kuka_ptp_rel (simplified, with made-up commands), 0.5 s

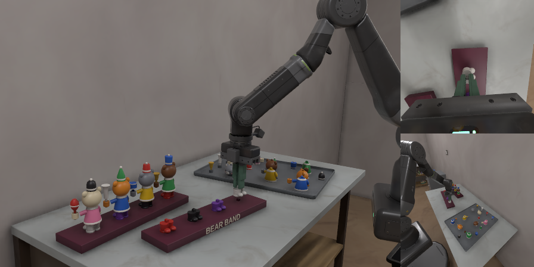R joints -23 45 87 0 48 133, 551 141 77, 0 0 -100, -94 33 0, 7. Torso joints 441. Base. Camera 254 1192 458, 37 -91 -21, -93 -38 2

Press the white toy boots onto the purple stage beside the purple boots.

PTP_REL {A1 -0.49, A2 0.34, A3 -0.08, A4 -0.39, A5 -0.11, A6 2.76}
GRIP(0.0)
